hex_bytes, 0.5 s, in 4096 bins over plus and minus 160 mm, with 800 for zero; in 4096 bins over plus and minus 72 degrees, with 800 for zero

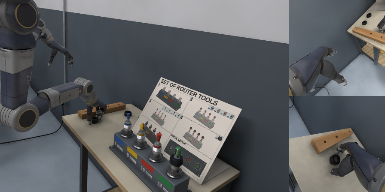R -199 513 1002, 0 100 0, 38 0 93, 56, tips 14 11 124, 24 82 125, 6 82 126, -10 40 66, -22 39 60. L -456 310 1253, 0 100 0, -89 0 -45, 96, tips 15 12 123, 21 -106 124, 4 -106 125, -13 -107 122, -28 -104 102. Base. Camera 529, 4 34 94, 99 -11 0

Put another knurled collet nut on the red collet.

7FE7FF8068008008008CE8038538008007A4800800793800800800800800800800800800800800800800000800800800800800800800800800800800800800800800800800800
